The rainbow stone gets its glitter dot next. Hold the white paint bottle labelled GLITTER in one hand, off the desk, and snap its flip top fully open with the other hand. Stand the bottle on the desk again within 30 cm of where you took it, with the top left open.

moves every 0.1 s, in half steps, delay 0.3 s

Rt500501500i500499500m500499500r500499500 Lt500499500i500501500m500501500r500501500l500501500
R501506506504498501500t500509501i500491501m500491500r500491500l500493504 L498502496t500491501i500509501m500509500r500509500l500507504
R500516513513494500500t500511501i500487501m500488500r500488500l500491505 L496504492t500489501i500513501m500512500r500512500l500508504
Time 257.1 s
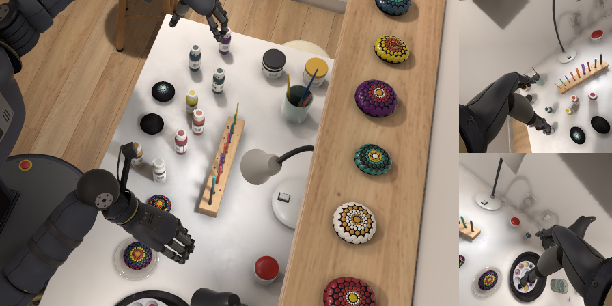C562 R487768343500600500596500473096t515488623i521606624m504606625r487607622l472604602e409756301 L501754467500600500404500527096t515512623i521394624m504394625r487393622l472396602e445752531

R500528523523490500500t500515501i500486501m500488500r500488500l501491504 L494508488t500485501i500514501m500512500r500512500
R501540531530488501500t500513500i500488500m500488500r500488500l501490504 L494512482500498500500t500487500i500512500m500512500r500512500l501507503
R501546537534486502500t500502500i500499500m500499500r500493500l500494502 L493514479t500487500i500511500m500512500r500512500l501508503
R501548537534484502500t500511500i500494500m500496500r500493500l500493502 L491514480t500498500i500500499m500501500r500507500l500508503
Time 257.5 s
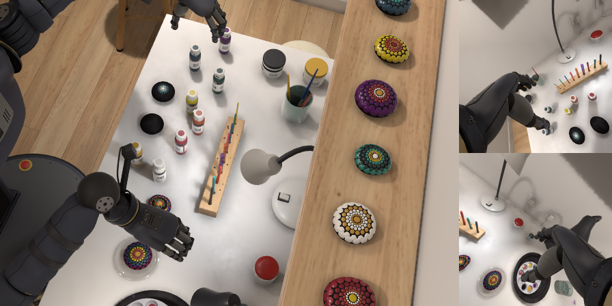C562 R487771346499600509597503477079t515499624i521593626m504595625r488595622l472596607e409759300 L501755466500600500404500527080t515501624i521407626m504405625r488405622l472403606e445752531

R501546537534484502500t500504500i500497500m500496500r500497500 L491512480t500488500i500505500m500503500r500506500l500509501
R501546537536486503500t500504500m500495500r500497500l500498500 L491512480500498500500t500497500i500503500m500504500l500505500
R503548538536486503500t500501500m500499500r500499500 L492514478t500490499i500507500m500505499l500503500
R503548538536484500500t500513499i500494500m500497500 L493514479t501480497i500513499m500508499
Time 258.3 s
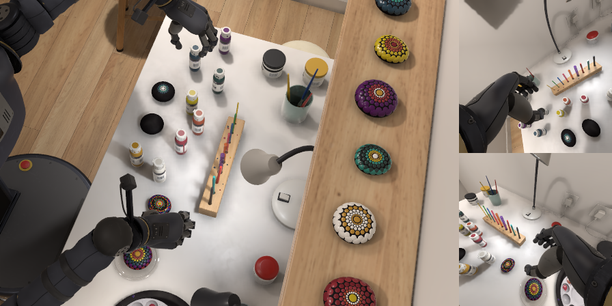C562 R487791364490583555599511503051t515517624i521581625m504585625r488585622l472587609e405782298 L497761457500600500403500526037t516475623i521426625m504420625r488418622l472416610e448753529

R503550538536484503500 L491514480
R503550538534484502500 L492514481500498500500
R503550541536486500500 L492514481
R503550541536486500500 L492514481
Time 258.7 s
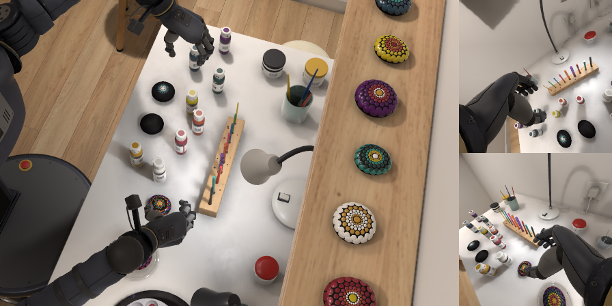C562 R487801373481566573598510517060t515509624i521584626m504585625r488585622l472587609e404794300 L496763453500600500403500525054t515488624i521419625m504419625r488418622l472416610e449753527

R503550541534486502500 L491512480
R502550542534486502500 L492512478500498500500
R499552546530486501500 L492512481
R493552548522490502500 L492512484
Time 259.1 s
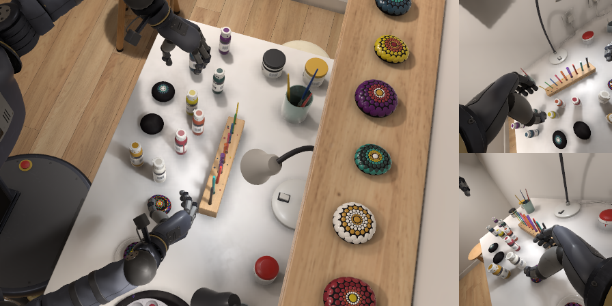C562 R488810382472545585596505529060t515509624i521584626m504585625r488585622l472587609e405808308 L494766449500600500403500524054t515488624i521419625m504419625r488418622l472416610e451753525

R489544545514494501500 L494508488
R487536538 L496506489
R490522525 L498504493
hold
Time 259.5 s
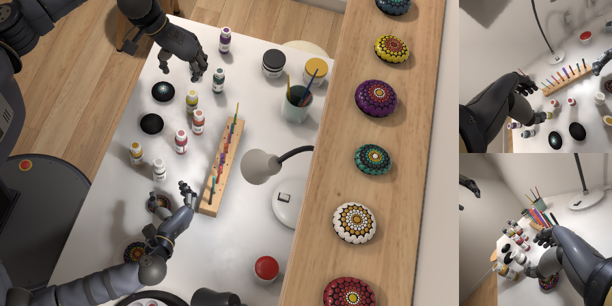C562 R487820392465530589593500537060t515509624i521584626m504585625r488585622l472587609e406819317 L492769445500600500403500523054t515488624i521419625m504419625r488418622l472416610e452753523

hold
R500500500
hold
hold
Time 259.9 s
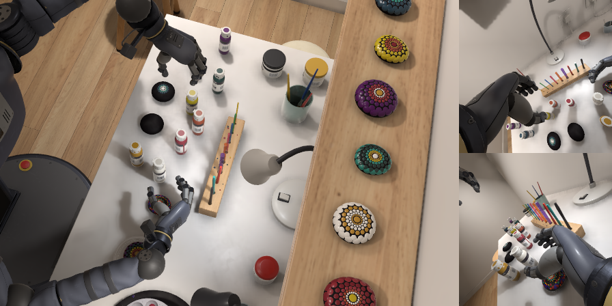C562 R485823396465529589593500537060t515509624i521584626m504585625r488585622l472587609e405821319 L492769444500600500403500523054t515488624i521419625m504419625r488418622l472416610e453753523

hold
R495508519t500505500i500496500m500495500r500495500l500494500
R489518540
R484524556i500495500m500495500r500495500l500495500e497514513
R482524558t500499500i500499500m500499500r500496500l500498500 Le496492502
R483520550t500507499i500496499m500498499 L498500499
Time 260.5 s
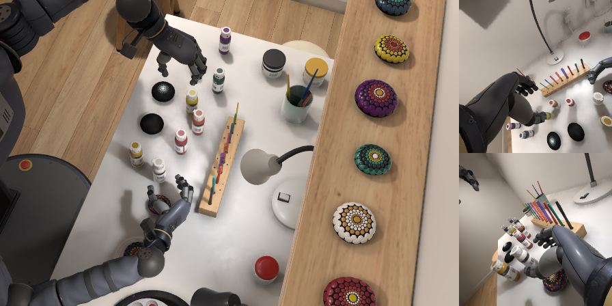C562 R484825400464529589593500537054t515513625i521582626m504581625r488581622l472582609e405822320 L492769444500600500403500523054t515488624i521419625m504419625r488418622l472416610e453753523

R485512534t500502500i500498500m500498500
R492506517t500506500i500496500m500498500
Rt501512498i500492499m500495499
Rt500499500i501500500m500499500
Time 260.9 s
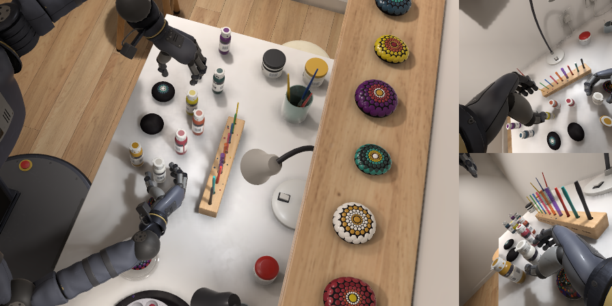C562 R481829410465529589593500537046t515517624i521578625m504579625r488578622l472580609e404825323 L492769444500600500403500523054t515488624i521419625m504419625r488418622l472416610e452752523

R500500500i500502500
Rm500502501
hold
Ri500501500
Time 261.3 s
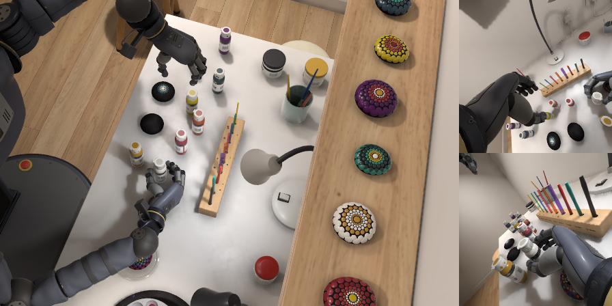C562 R481830411465529589593500537041t515519624i521575625m504576625r488578622l472580609e404825323 L492769444500600500403500523054t515488624i521419625m504419625r488418622l472416610e452752523

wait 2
R503498500t500505500i500495500m500495500r500495500l500495500
hold
R503500500t500505500m500495500r500495500l500495500
Rt500504500i500496500m500495500r500495500l500495500
Rt500504500i500496500m500495500r500495500l500495500
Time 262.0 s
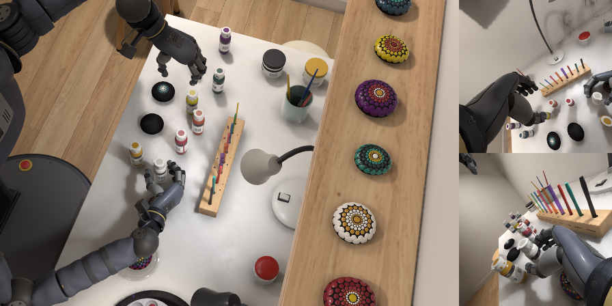C562 R481829411465529589593500537039t515519624i521573625m504574626r488574622l472576609e404825323 L492769444500600500403500523054t515488624i521419625m504419625r488418622l472416610e452752523

Rt500504500i500496500m500494500r500495500l500495500
Rt500504500i500496500m500494500r500495500l500495500
Rt500499500i500496500m500500499r500495500l500495500
Ri500495500m500501499r500494500l500495500
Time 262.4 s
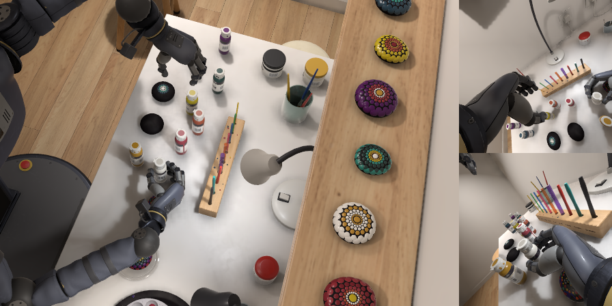C562 R481830411465529589593500537031t515523625i521569625m504568626r488568622l472570609e405825323 L492769444500600500403500523054t515488624i521419625m504419625r488418622l472416610e452752523

Rt500510498i500498499m500496499r500499499l500496500
Rt502526493i500492497m500492498r500497499
Rt503538487i499486495m500489497r500496498
Rt503538485i499482494m500489496
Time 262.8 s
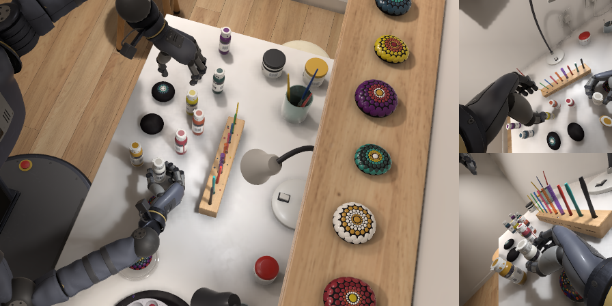C562 R481829411465529589593500537030t515521625i521566625m504567625r487564622l472564609e405825323 L492769444500600500403500523054t515488624i521419625m504419625r488418622l472416610e452752523

Rt502536486i499481494m501488496
Rm501487495
hold
hold
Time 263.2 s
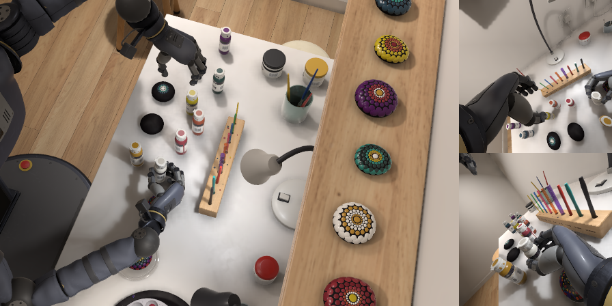C562 R481829411465529589593500537025t517526624i520567625m504566626r487565621l472563609e405825323 L492769444500600500403500523054t515488624i521419625m504419625r488418622l472416610e452752523

R500492500 L494510482500498500500
R500482500 L487520462
R498470499 L481532441502496501500
R498464499 L475538429504496501500
R500460500 L474542423504494501500
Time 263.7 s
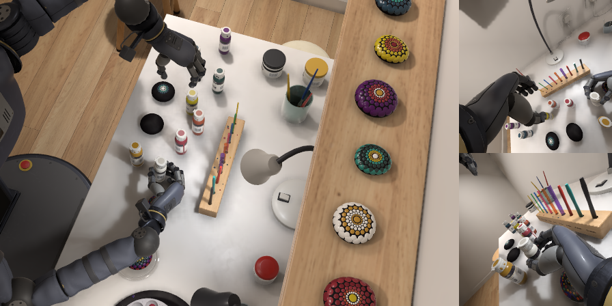C562 R481828411465529589593500537025t516526624i520567625m504566626r487564621l472563609e405824323 L491771441500600500402500522054t515488624i521419625m504419625r488418622l472416610e454752521

R501462498t501534486r501496499 L473542422503494502500
R500464500 L473542422503496502500
R500468500 L474542423503496500500e528494423
R500476500 L480544435503496500500
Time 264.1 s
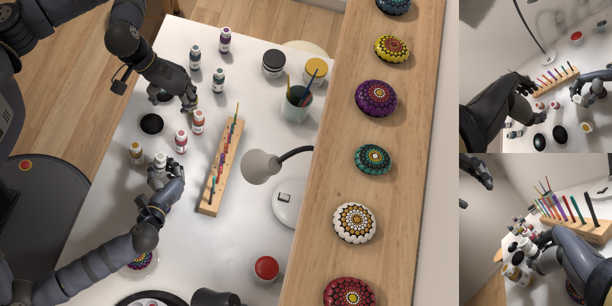C562 R481820411465529589593500537025t516526624i520567625m504566626r487564621l472563609e406821321 L486780425499600503402498518054t515488624i521419625m504419625r488418622l472416610e462751507

R500482500 L485544452
R499490502 L492542475
Rt500534486i500480493 L495536493
L497520500
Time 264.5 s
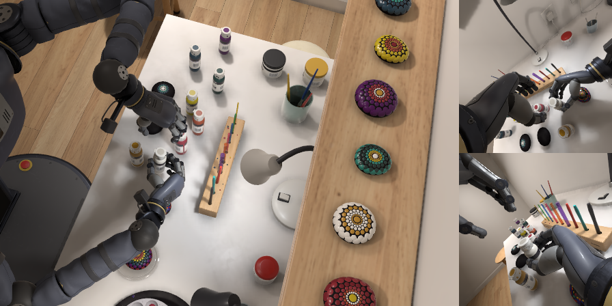C562 R481815410465529589593500537025t516526624i520567625m504566626r488564621l472563609e408819320 L481789411498600505401498515054t515488624i521419625m504419625r488418622l472416610e467751493

L500508500
L500500500500498500500
hold
L500498500500500500500
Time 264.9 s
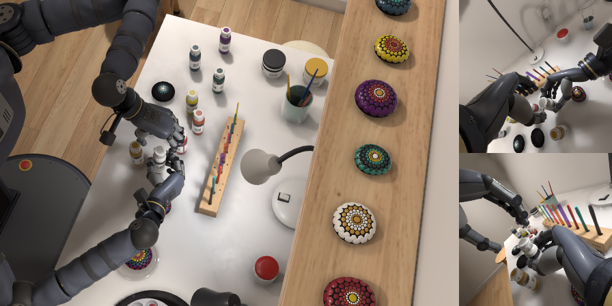C562 R481815411465529589593500537025t516526624i521567625m504566626r488564622l472563609e408819320 L481794410498600505401498516054t515488624i521419625m504419625r488418622l472416610e468754492

L500500500
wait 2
L502514504498498503500t500498500i500501500r500505500l500505500
L505528507496496505500t500490499i500505500m500502500
L507538508496496505500t500496500i500503500m500503500r500503500l500501500
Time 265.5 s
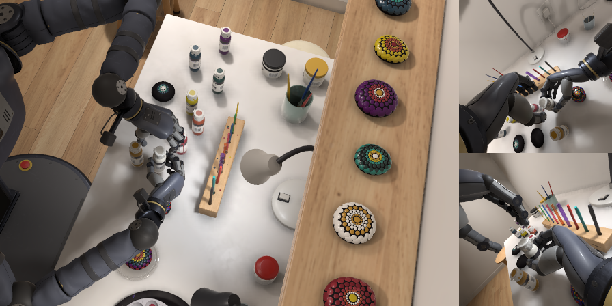C562 R481815411465529589593500537025t516526624i521567625m504566626r488564622l472563609e408819320 L481794410498600505401498515054t515488624i521419625m504419625r488418622l472416610e468754492

L502540507496498505500t500493500i500504500r500501500l500501500
Rt499534486m500486494 L500532503t501485497i500509499m500506499
L499522502t500498500i500502500m500501500
L498510499t500506500i500498500
